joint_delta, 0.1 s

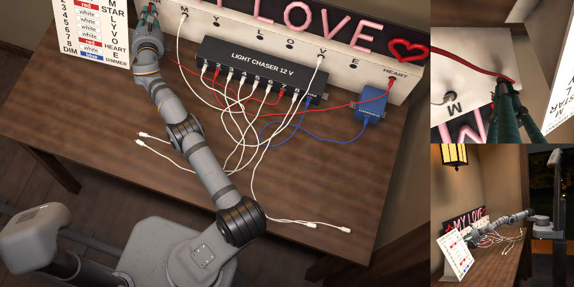R joints 29 -80 87 18 109 -30 64, 781 446 157, 87 39 -31, -49 72 -48, 16. Torso joints 731. Base. Camera -75 -122 1522, 34 14 -93, 35 -94 -1

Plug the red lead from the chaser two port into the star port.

R478533506492492507501493 B500500500
